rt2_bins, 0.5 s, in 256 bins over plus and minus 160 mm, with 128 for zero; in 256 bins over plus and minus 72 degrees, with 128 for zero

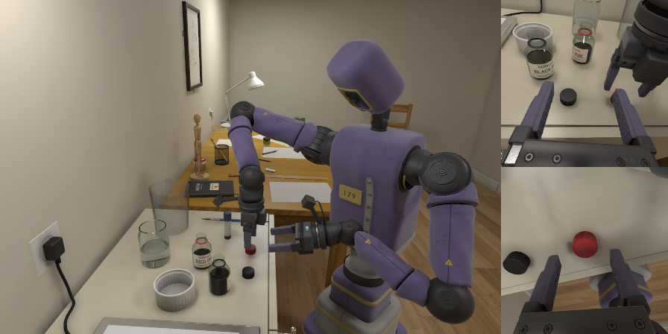R 270 -213 846, 0 0 -100, -83 -56 0, 53. L 285 -108 899, 63 -74 -21, -76 -65 1, 63. Camera 770 337 1323, -63 -70 -34, -75 67 2

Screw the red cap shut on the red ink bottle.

0 128 128 108 128 128 128 58 128 128 128 128 128 128 19
